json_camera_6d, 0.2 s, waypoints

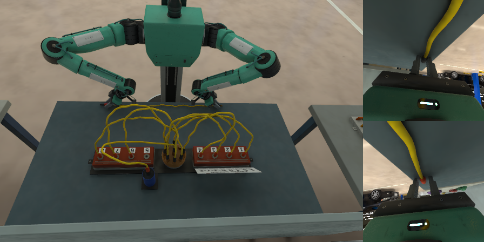R -447 -103 1176, -76 41 51, 5 81 -58, 28. L 229 -100 1232, 65 42 64, -3 -82 58, 18. Base. Camera 945, 7 -58 -81
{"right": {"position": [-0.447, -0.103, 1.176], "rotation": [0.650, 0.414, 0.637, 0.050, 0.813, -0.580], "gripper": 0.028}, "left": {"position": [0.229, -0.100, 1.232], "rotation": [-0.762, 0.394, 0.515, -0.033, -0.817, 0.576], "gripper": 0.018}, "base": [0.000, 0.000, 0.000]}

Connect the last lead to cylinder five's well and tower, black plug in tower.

{"right": {"position": [-0.446, -0.103, 1.177], "rotation": [0.652, 0.414, 0.635, 0.049, 0.813, -0.581], "gripper": 0.000}, "left": {"position": [0.229, -0.099, 1.233], "rotation": [-0.765, 0.391, 0.511, -0.033, -0.817, 0.576], "gripper": 0.000}, "base": [0.000, 0.000, 0.000]}
